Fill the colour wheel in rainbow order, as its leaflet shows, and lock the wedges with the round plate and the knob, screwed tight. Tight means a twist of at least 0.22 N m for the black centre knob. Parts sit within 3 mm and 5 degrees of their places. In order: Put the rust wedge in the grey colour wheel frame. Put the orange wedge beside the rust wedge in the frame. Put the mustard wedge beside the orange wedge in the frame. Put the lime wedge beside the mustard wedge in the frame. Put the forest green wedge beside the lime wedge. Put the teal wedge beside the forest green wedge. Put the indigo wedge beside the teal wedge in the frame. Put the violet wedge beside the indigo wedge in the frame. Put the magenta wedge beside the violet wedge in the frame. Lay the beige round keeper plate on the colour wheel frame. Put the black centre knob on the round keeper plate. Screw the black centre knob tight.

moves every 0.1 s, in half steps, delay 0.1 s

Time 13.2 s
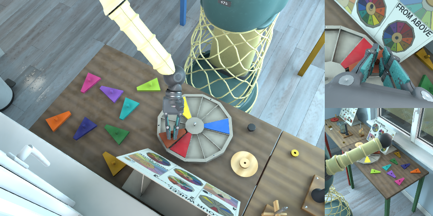C562 R501774368495564424400492499013e435659473

R500508504500498500500
R499518508499496502500
R500520506
R501516503e500508496
R506510502
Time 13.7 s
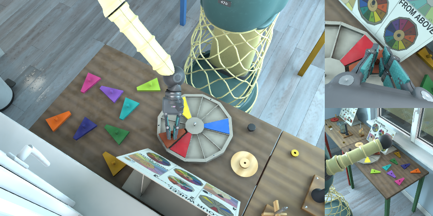C562 R500777369496564423400491497013e434661473

R508504506
R508502506
R508502506503500499500
R506504502504500495500
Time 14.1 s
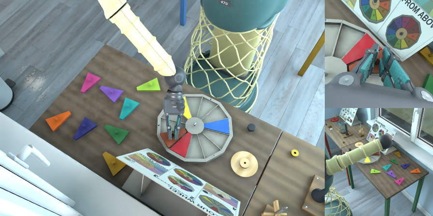C562 R502778370496564423400491497013e435662472

R501506498506500492500
R498508499505500487500
R498508499505500489500
R501506498
